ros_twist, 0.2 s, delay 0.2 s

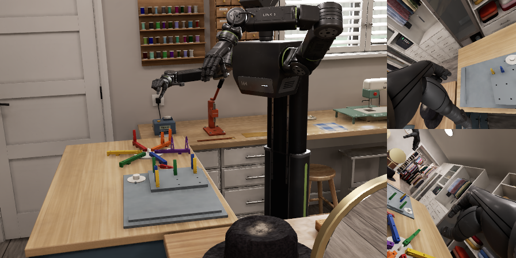R 338 -420 247, 60 37 -71, 60 38 71, 12, tips 13 22 104, 12 57 106, 5 37 62, -8 34 55, -18 32 50. L 538 183 395, 0 0 -100, -100 0 0, 81, tips 13 10 103, 18 -89 104, 3 -90 105, -11 -90 102, -24 -88 86. Base. Camera 1463 1163 557, -62 -74 -24, -76 65 -4

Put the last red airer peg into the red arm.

right_twist: {linear: {x: 0.002, y: 0.001, z: 0.000}, angular: {x: 0.00, y: 0.00, z: 0.00}}
right_gripper: {position: 0.012}
right_thumb: {thumb_x: 0.000, thumb_y: 0.000, thumb_z: 0.000}
right_index: {index_x: 0.000, index_y: 0.000, index_z: 0.000}
right_middle: {middle_x: 0.000, middle_y: 0.000, middle_z: 0.000}
right_ring: {ring_x: 0.000, ring_y: 0.000, ring_z: 0.000}
right_little: {little_x: 0.000, little_y: 0.000, little_z: 0.000}
left_twist: {linear: {x: 0.002, y: 0.001, z: -0.001}, angular: {x: 0.00, y: 0.00, z: 0.00}}
left_gripper: {position: 0.062}
left_thumb: {thumb_x: 0.000, thumb_y: 0.000, thumb_z: 0.000}
left_index: {index_x: -0.013, index_y: 0.000, index_z: 0.000}
left_middle: {middle_x: 0.007, middle_y: 0.147, middle_z: -0.147}
left_ring: {ring_x: 0.008, ring_y: 0.203, ring_z: -0.144}
left_little: {little_x: 0.023, little_y: 0.204, little_z: -0.051}
cmd_vel: {linear: {x: 0.000, y: 0.000}, angular: {z: 0.00}}
